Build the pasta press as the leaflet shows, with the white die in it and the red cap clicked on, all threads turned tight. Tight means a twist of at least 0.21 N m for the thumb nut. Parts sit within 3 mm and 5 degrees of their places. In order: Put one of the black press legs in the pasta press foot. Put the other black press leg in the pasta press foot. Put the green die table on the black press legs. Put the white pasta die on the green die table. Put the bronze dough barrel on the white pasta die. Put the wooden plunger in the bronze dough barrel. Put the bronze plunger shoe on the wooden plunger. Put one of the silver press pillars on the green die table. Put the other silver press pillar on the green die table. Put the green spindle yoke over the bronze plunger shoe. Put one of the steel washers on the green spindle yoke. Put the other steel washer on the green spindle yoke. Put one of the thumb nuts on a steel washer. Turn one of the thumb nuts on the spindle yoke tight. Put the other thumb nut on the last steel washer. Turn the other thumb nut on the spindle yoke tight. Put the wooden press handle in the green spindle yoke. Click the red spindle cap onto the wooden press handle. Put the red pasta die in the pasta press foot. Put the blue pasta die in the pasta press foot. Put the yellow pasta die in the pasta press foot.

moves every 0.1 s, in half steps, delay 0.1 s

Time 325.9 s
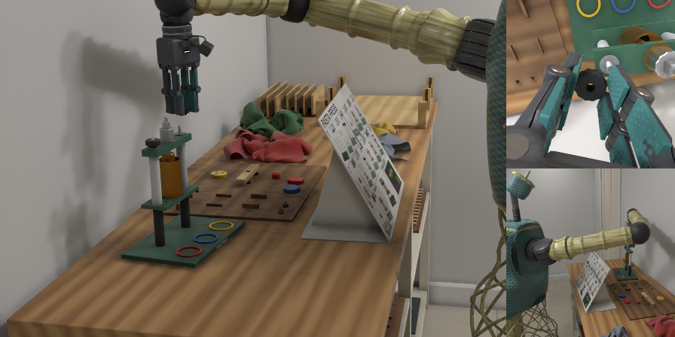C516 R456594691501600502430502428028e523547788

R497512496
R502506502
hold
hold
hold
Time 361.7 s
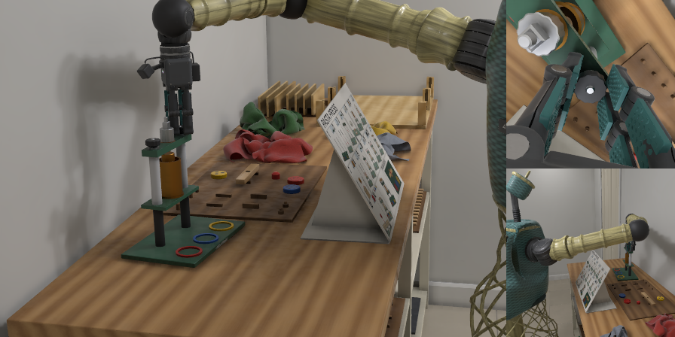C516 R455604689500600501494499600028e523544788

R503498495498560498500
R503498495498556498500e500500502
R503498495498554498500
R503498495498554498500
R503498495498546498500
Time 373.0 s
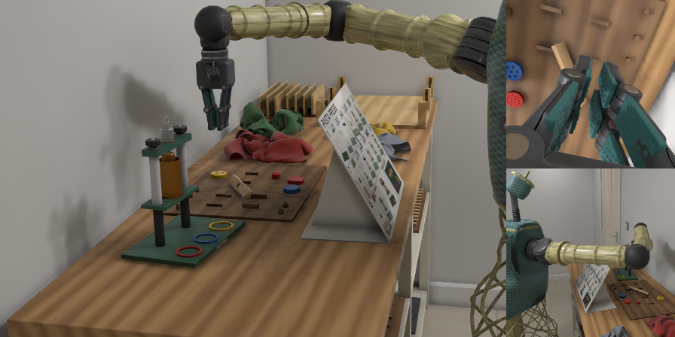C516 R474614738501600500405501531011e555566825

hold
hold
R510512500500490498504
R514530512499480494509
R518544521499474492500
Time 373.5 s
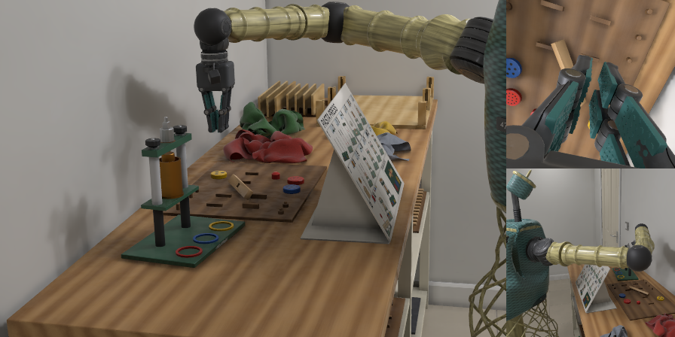C516 R475618740503600500403503524020e556567826

R519550525499468492505
R520556529499466492500
R520558533498466490505
R518556533500466490500
R520558531502466489504
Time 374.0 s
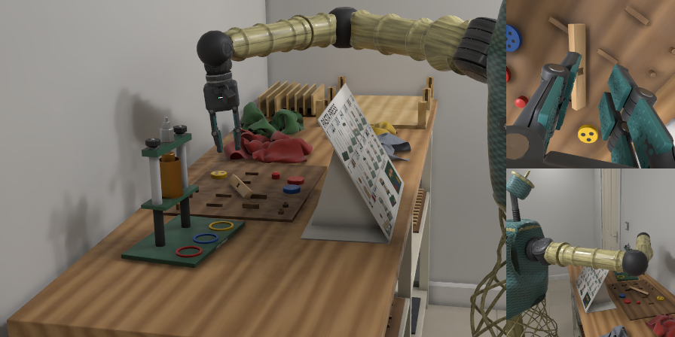C516 R481632747512599501401512493031e561572829

R521556525502470491500
R520556519501474494500
R514552510501482496500
R506544501502490498500
R504526497
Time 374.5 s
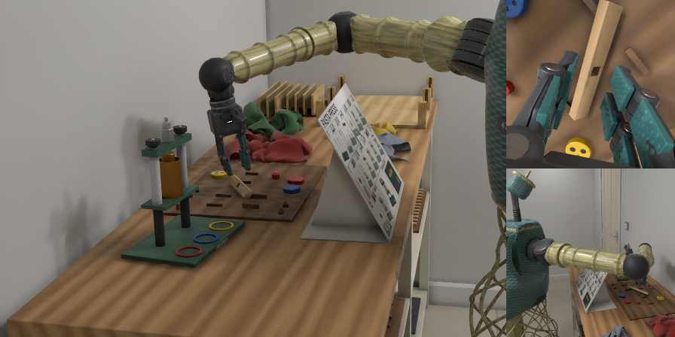C516 R484648753517598505405518473035e562574830

hold
hold
hold
hold
hold
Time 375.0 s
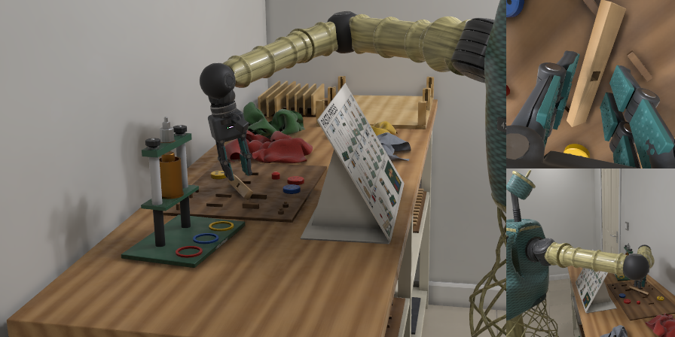C516 R484648752517598506406518473035e562574830

R498502502
hold
R498504502
hold
hold
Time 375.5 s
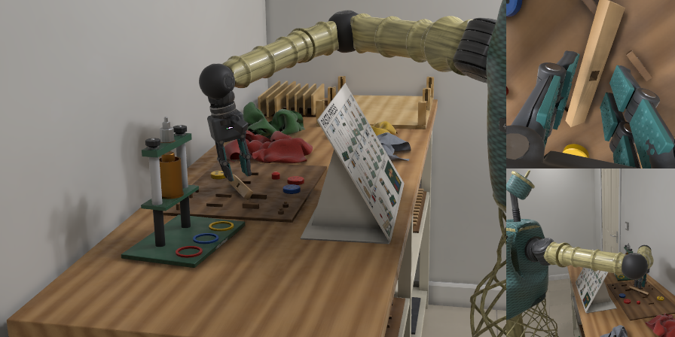C516 R484649753517598505406518473035e562574830

hold
R504514501
R507530505500498500500
R507532503
R506526501
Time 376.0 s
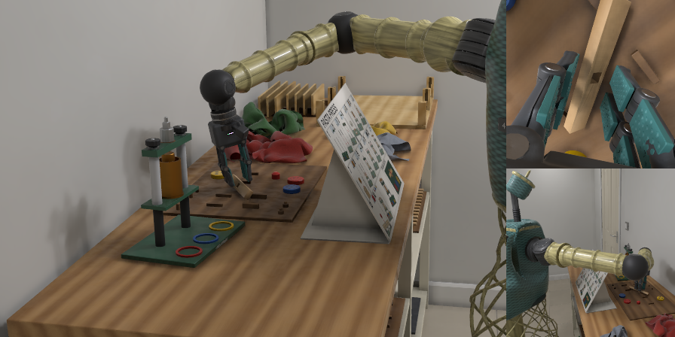C516 R485654754517598505406518472035e562574830

R504518499
R502510500
R502504500
hold
R500500500500500500484
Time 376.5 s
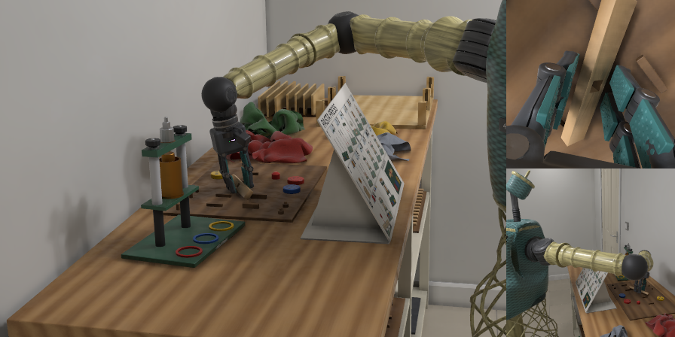C516 R485657754517598505406518472035e562575830

hold
hold
hold
hold
R502498498500500502492
hold
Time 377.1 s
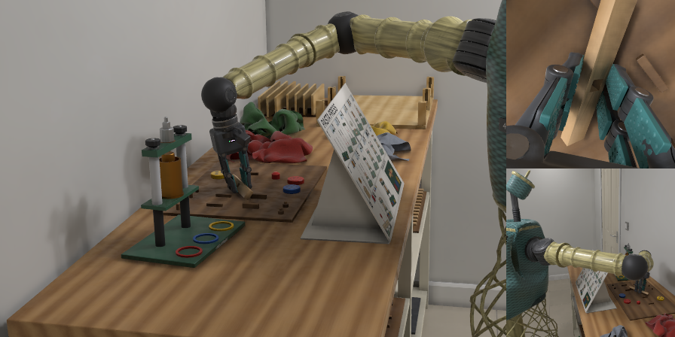C516 R485657754517598505406518472026e562575830

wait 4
R502498498
hold
hold
R500494500
R498490502500500502500
R491490508498500509500
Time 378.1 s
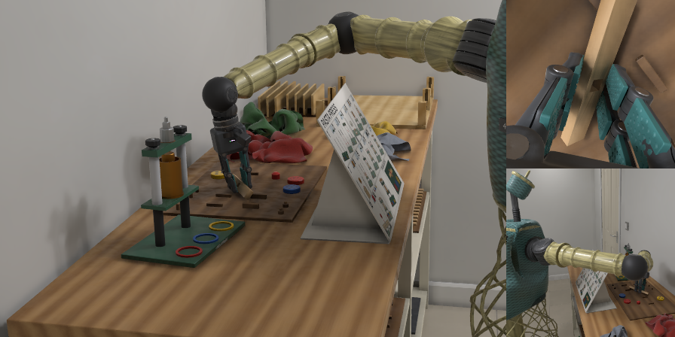C516 R485656754516599506406517472026e563575831

R486492511497500515500
R484496513495500517500
R484500511495500517500
R485504509497500515500
R491504506500500510500
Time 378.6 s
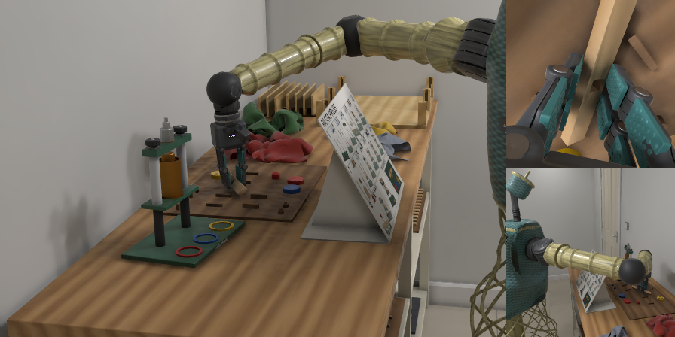C516 R481656757503600501404503471026e569578834

R498504502
R500502498
hold
R502500498
hold
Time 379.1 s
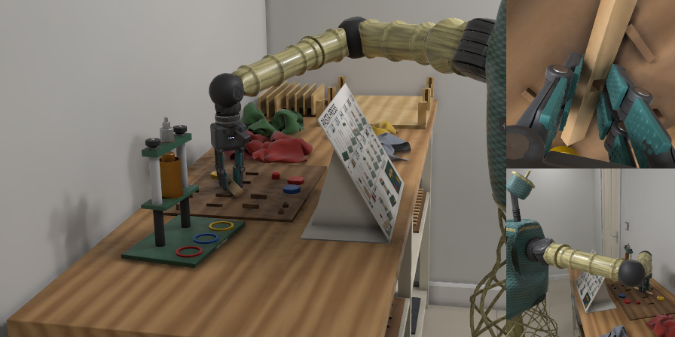C516 R480657758500600501404501471026e569579834

hold
hold
R502498498500500500518
hold
hold
hold
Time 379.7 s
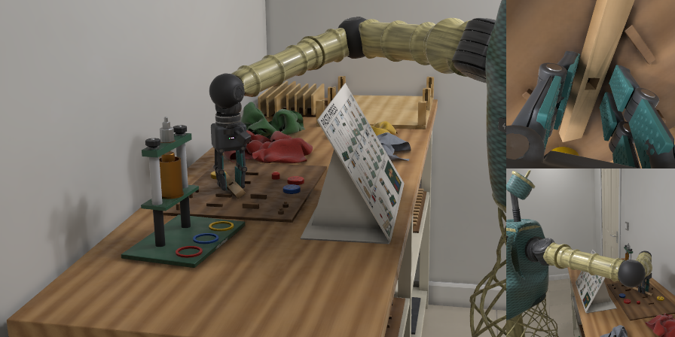C516 R480657758500600501404501471044e570579834

hold
hold
R504502499
R508504499
R512506498498500500500
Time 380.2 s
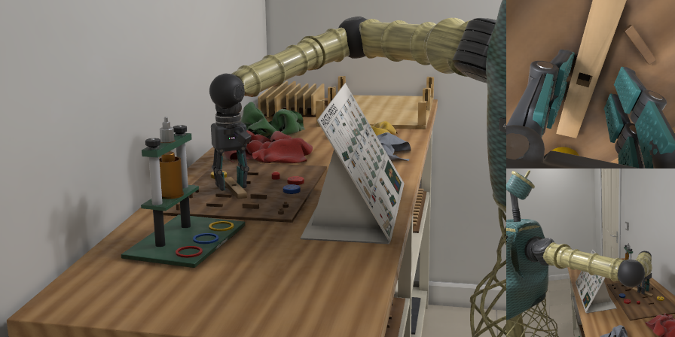C516 R480657758500600501404501471044e570579834

R512504498
R508502499
R502500498
hold
R500498498500502500467
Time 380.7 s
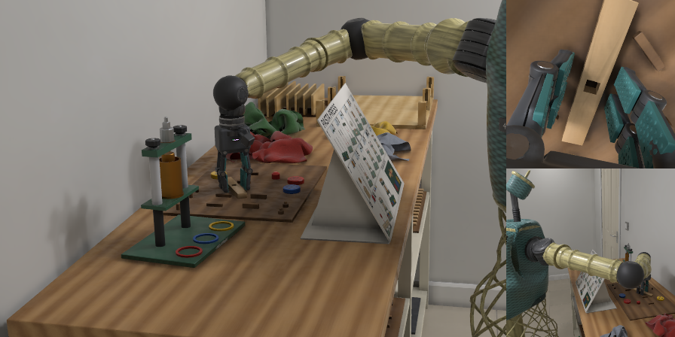C516 R482659758500600500404500471044e571580835

hold
hold
R502498498
hold
hold
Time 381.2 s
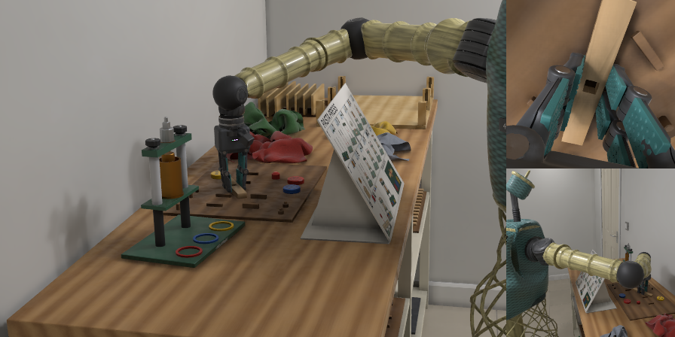C516 R482658757500600500404500472023e571580835

hold
hold
R502482498
R502462498
R498438488502502500500
R495422472502504498500
